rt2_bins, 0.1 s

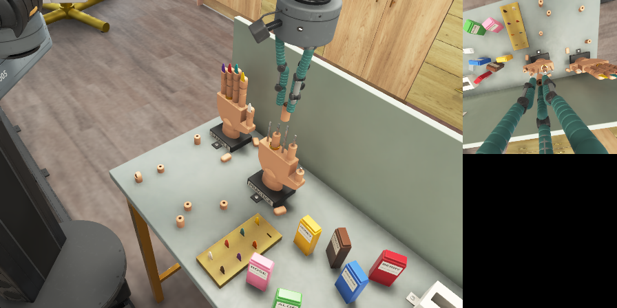R 691 31 279, -1 0 -100, -97 23 1, 16. Base. Camera 625 -529 682, -5 70 -71, 99 11 4

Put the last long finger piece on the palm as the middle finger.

0 129 128 125 128 128 128 234 128 128 128
